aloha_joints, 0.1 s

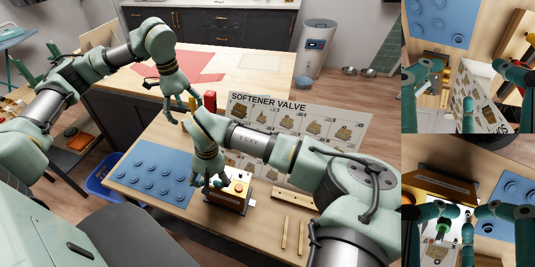R joints 85 2 -94 100 -129 105 149, 401 82 118, 0 0 -100, -11 99 0, 23, tips 0 -21 133, 16 9 132, -16 9 132. L joints 86 51 -70 103 -127 120 72, 501 261 243, 6 -16 -99, 48 87 -11, 78, tips 0 47 147, 41 -24 147, -41 -23 147. Torso joints 447. Base. Camera 178 -125 651, 49 49 -72, 64 -76 -8
[1.493, 0.896, -1.225, 1.799, -2.223, 2.097, 1.262, 0.55, 0.000, 0.047, 0.147, 0.041, -0.024, 0.147, -0.041, -0.023, 0.147, 1.481, 0.034, -1.635, 1.744, -2.260, 1.839, 2.594, 0.16, 0.000, -0.021, 0.133, 0.016, 0.009, 0.132, -0.016, 0.009, 0.132, 0.447, 0.000, 0.000, 0.000]

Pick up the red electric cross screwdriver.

[1.581, 0.735, -1.333, 1.453, -2.305, 2.135, 1.203, 0.51, 0.000, 0.045, 0.147, 0.039, -0.023, 0.147, -0.039, -0.023, 0.147, 1.543, 0.052, -1.600, 1.764, -2.210, 1.876, 2.556, 0.46, 0.000, -0.041, 0.144, 0.039, 0.023, 0.146, -0.040, 0.023, 0.146, 0.447, 0.000, 0.000, 0.000]
